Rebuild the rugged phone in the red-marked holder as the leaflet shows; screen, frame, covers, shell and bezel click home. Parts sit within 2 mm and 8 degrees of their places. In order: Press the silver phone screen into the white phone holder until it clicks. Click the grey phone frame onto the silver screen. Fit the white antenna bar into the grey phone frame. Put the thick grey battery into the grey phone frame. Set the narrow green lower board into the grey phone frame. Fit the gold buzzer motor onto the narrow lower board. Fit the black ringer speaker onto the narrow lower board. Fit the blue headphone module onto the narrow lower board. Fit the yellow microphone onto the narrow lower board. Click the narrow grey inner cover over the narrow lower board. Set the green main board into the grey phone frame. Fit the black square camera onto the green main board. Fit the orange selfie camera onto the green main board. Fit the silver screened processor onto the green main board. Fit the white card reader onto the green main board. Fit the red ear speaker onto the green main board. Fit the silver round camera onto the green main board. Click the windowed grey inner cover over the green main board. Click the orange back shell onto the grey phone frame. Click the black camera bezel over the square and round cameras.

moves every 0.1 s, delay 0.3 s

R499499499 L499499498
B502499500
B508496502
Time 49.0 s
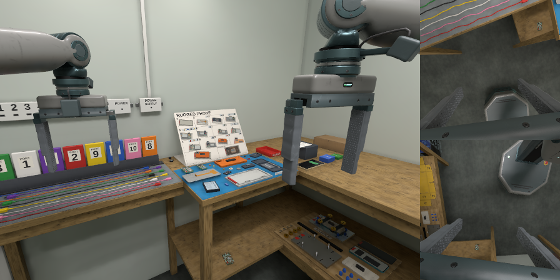C516 R555538336500600500405500468128e628497302 L427547369500600500595500532128e408496287 E482515

B516491504
R500500501 B525486505
B533482506
L501500501 B540479508
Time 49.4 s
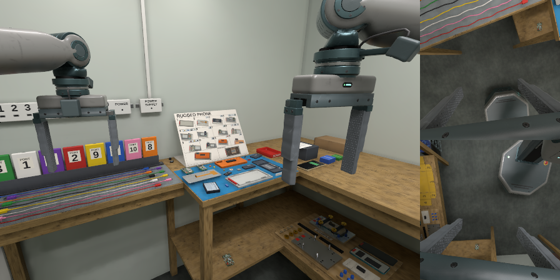C516 R555538337500600500405500468128e628497302 L427547369500600500595500532128e408496288 E482515

B545476509
B551474510
B555471512
B559469513
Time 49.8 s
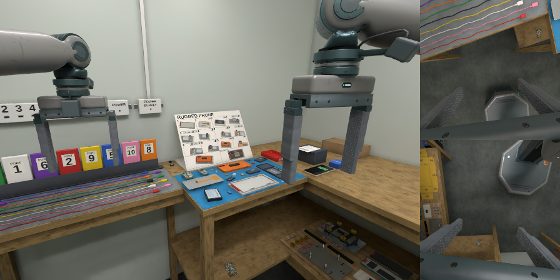C516 R555538337500600500405500469128e628497300 L427548370500600500595500532128e408496286 E482515

B561468513
B563467512
B562467512
B561468513
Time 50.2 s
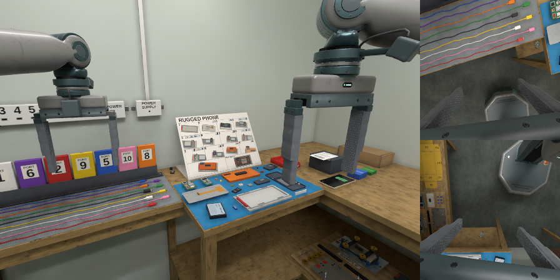C516 R555538337500600500405500468128e628497298 L427547369500600500595500532128e408496285 E482515

B559469512
B556471511
B551473511
B546476510
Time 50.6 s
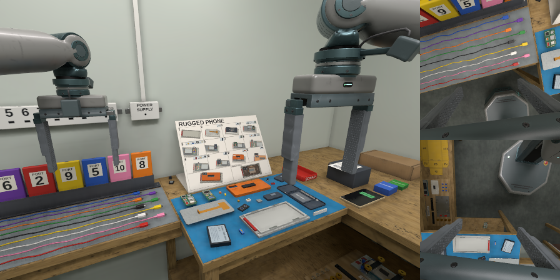C516 R555538336500600500405500468128e628497298 L427547369500600500595500532128e407496284 E482515

B540479508
B533483506
B525487505
B517491504
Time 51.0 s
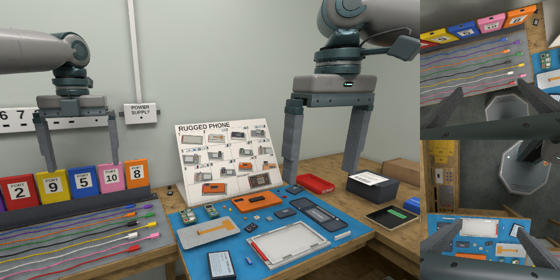C516 R555538336500600500405500468128e628497299 L427547369500600499595500532128e407496285 E482515

B508495502
hold
hold
hold
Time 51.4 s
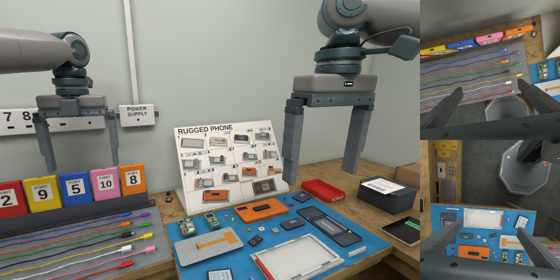C516 R555538336500600500405500468128e628497301 L427547369500600499595500532128e408496286 E482515

hold
hold
L499499499 E495510
E483533
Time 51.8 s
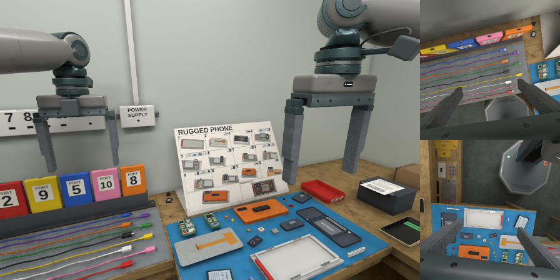C516 R555538336500600500405500468128e628497302 L427547369500600500595500532128e408496288 E482515

E470560
E462574
E467565
hold
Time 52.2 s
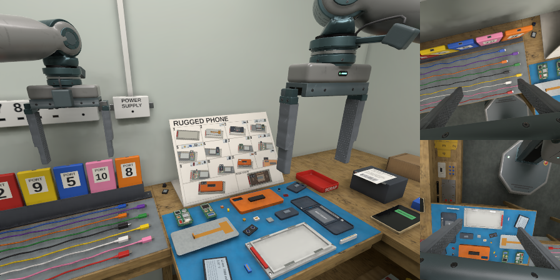C520 R551536338500600500406500465128e625496307 L422546367500600500594500535128e406495285 E480519

hold
L500499498
hold
hold
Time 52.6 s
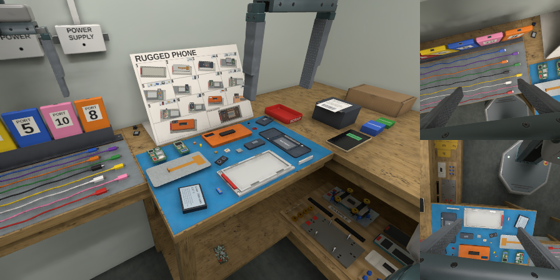C534 R537531345500600500411500454128e614490323 L405540357500600500589500546128e399489273 E472533

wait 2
R489508500500500500460e492505513 L496499487
R477519502500499500460e484507520 L492499473
R461534506500499500460e473505526 L486499455
R448545508500498500460e463501528 L482499441
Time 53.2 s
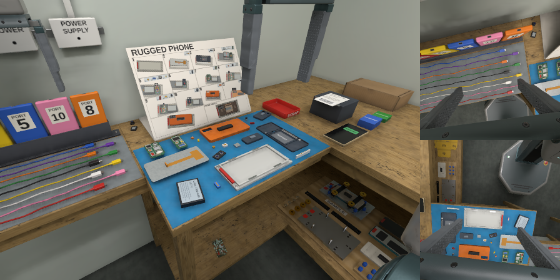C535 R536531346500600500412500453128e614490324 L404540356500600500588500547128e399489273 E472534

R441552509500498500460e455498529 L480499432
R438555510500498500465 L480499428
R437557511501498501500 L480499428
R437558511501498501500 L480499429e467498436
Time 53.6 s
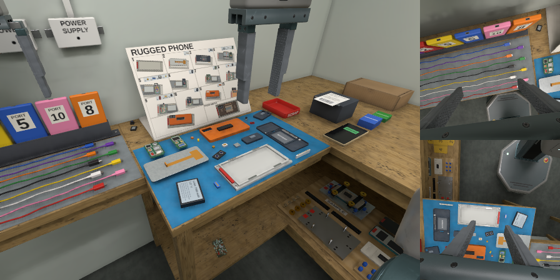C535 R527539347500600500412500452052e607491330 L401540346500600500588500547128e391485262 E472534

R437558511501498501500 L482499437e473500444
R437557511500498501500 L486499448e480501455
R437557511500498501500 L491499466
R438557512500498501500e433516525
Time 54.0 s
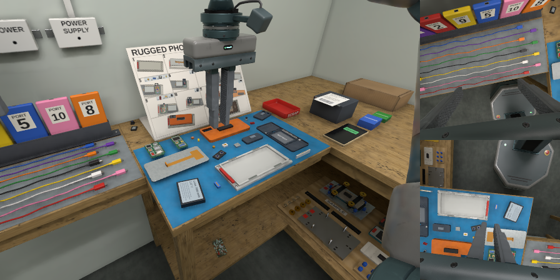C535 R510554351501600500413501451017e591491340 L396540327500600500588500547128e379482240 E472534

R443552511501498501500
R452543509501498501500
R468528505
hold
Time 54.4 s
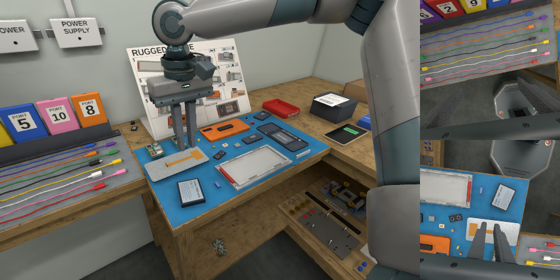C535 R490573354501600499414501449017e571494349 L391540312500600500588500547128e374482228 E472534

hold
R499501500
hold
hold
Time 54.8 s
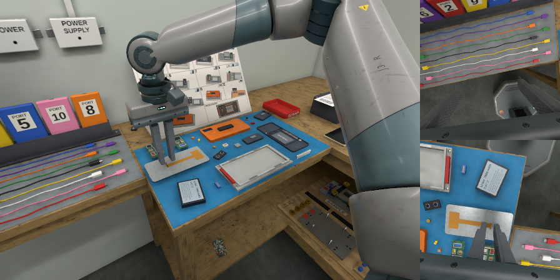C535 R476586357501600500415501447017e558498352 L391540311500600500588500547128e374482228 E472534

hold
hold
R502498499
L502498498
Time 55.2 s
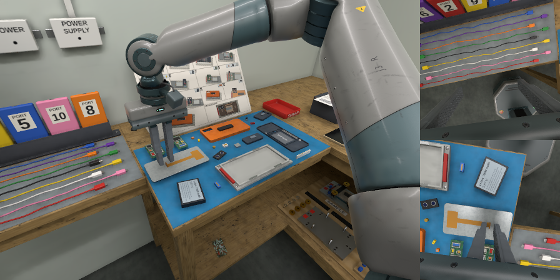C535 R475587357500600500415500447017e557499353 L391540311500600500588500547128e374482228 E472534

hold
R501498499
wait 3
R501505499
R501510499
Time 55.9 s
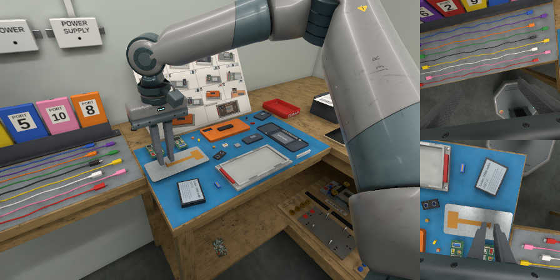C535 R475586357500600500415500447017e558498352 L391540310500600500588500547128e374482228 E472534

R501512500
R501510500
R500506499
R500503499500500500483
hold
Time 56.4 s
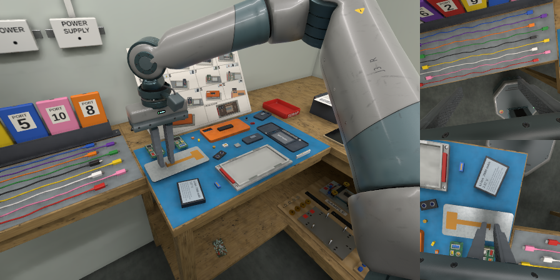C535 R475589357500600500415500447017e558499353 L391540310500600500588500547128e374482228 E472534

hold
hold
R501499499
R501492499
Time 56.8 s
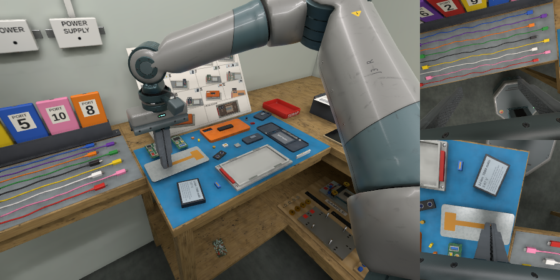C535 R475590357500600500415500447002e557500354 L391540310500600500588500547128e374482228 E472534

R503485499
R515479499e516492494
R531478499e531492493
R552482499e552495492 L501499499
R568488499e567502491
R579493498e577509489
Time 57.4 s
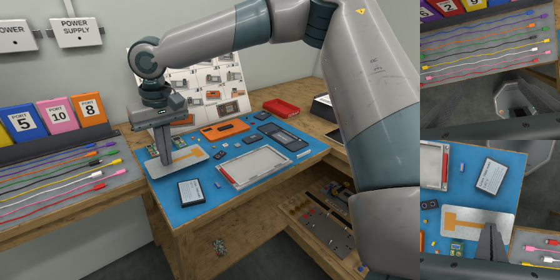C535 R476587357500600500415500447002e559499353 L391540310500600500588500547128e374482228 E472534

R583497498e581515486
R584498497e581521483
R582501497e580526480
R573511497e571538485
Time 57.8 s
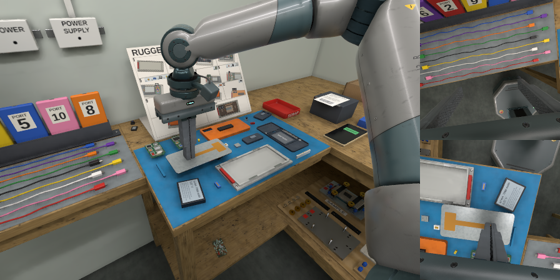C535 R494582357500600500415500447002e578498350 L391540310500600500588500547128e374482228 E472534

R560520498e557543490
R539520499
hold
R507504499
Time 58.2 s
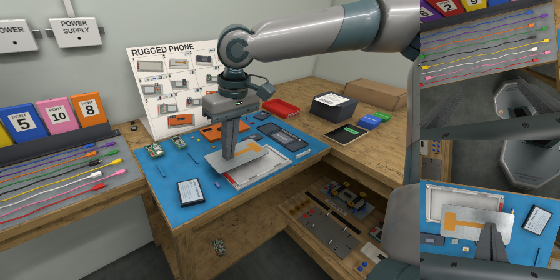C535 R519583357499600500415499447002e604506344 L391540310500600500588500547128e374482228 E472534

hold
hold
hold
R501502499
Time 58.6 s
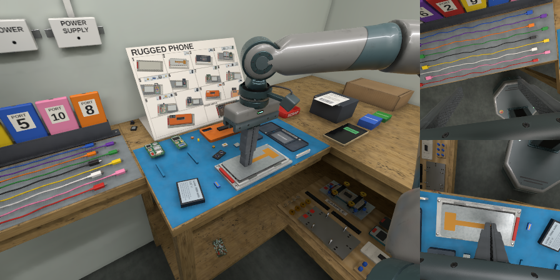C535 R529588356500600500415500447002e613514343 L391539311500600500588500547128e374482228 E472534

R501504499501500500500
R500506499
R500506499
R500505499
hold
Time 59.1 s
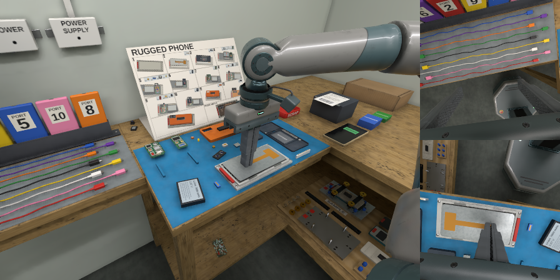C535 R529589356500600500415500447002e613515343 L391539310500600500588500547128e374482228 E472534

hold
R501507499
R501511499
R501514499
R501516499
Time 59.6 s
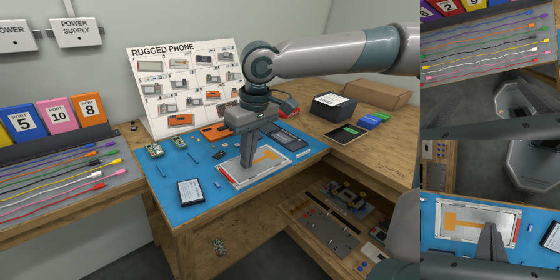C535 R529589357501600500415501447002e613515343 L391540311500600500588500547128e374482228 E472534

R501517500
R501516500
R501509500
R501501500
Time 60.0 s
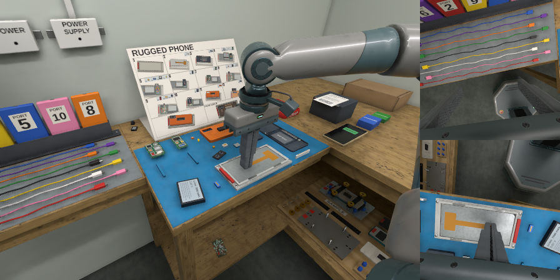C535 R529590357500600501415501447002e613516344 L391540311500600500588500547128e374483229 E472534

R501499500
hold
hold
hold
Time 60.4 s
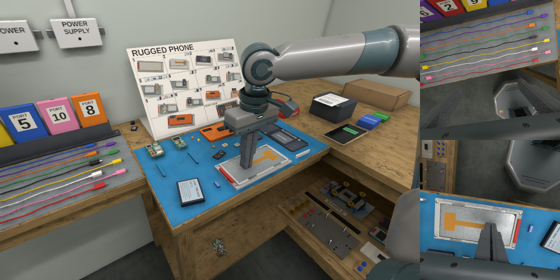C535 R529590357500600501415501447002e613516344 L391540311500600500588500547128e374483229 E472534

hold
hold
R501499500500500500510
R501499500500500500506
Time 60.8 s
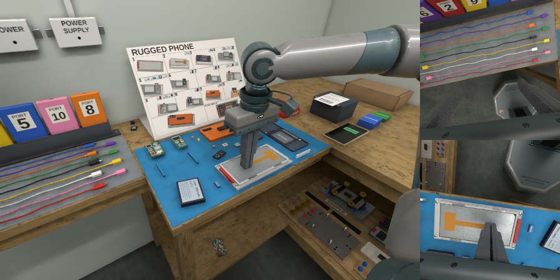C535 R529590356500600501415500447002e613516343 L391539311500600500588500547128e374482228 E472534

R501494499
R500485499
R505480505
R514480515e508499494
R527485530500500500540e516507492
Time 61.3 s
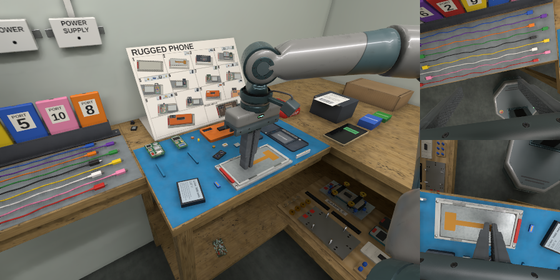C535 R529590357500600501415500447005e613516343 L391539311500600500588500547128e374482228 E472534

R540490545500501500540e522515490
R550495556500501500540e522520491
R555498562500501500540e521522492
R557499564500501499540e516520495
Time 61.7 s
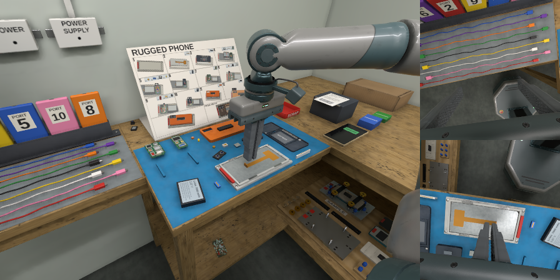C535 R532585359500600501415500447005e616516341 L391540310500600500588500547128e374482228 E472534

R558500564500500499512e511515497
R554504559
R546511551
R534513537
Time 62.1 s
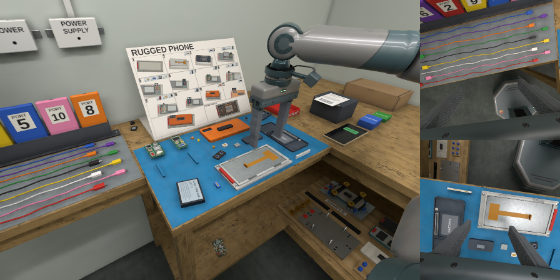C535 R548583379499600500415499448087e623522338 L391540311500600500588500547128e374482228 E472534

R520510522501501499500
hold
hold
hold
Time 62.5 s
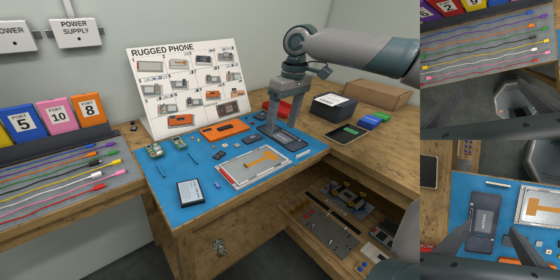C535 R564586396499600499415499448089e625527338 L391540310500600500588500547128e373482228 E472534

hold
hold
hold
hold
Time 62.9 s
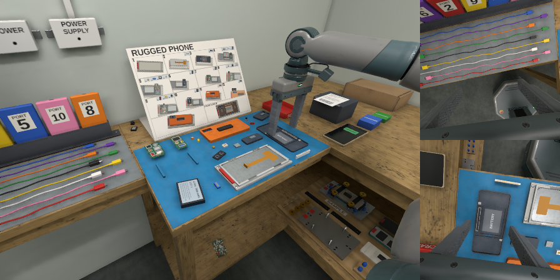C535 R566587399500600499414500449089e625528338 L391540310500600500588500547128e374482228 E472534

R498499498
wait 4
R500505498
R500512498
R500515498
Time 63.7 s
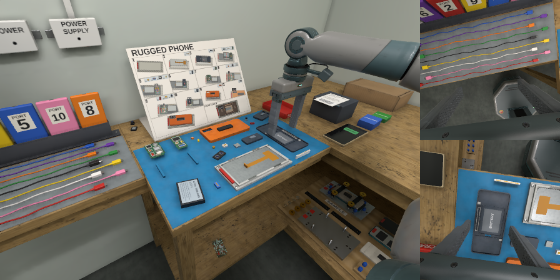C535 R566588398500600500414500449089e625528338 L391540310500600500588500547128e374482228 E472534

R500512499
hold
R500502499501500500479
hold
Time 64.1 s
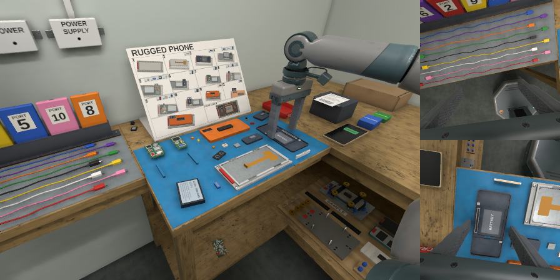C535 R566590398500600499414500449089e626529338 L391540310500600500588500547128e374482228 E472534

hold
hold
R500497499
R500489499
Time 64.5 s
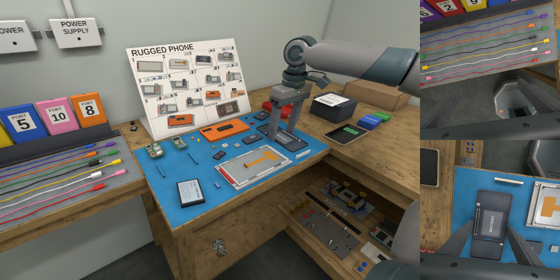C535 R566592398500600500414500449079e626530338 L391540310500600500588500547128e374482228 E472534

R499479498500499500500
R495473493500493500500
R490473487500485500500
R483480478500475500500
R478486471500468500500
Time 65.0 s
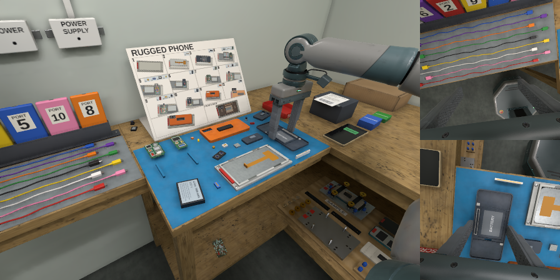C535 R566591398500600500414500449079e626529338 L391540310500600500588500547128e373482228 E472534

R475492467500463500500
R474496465500460500500e496495501
R473498465499459500500
R473498465499459500500
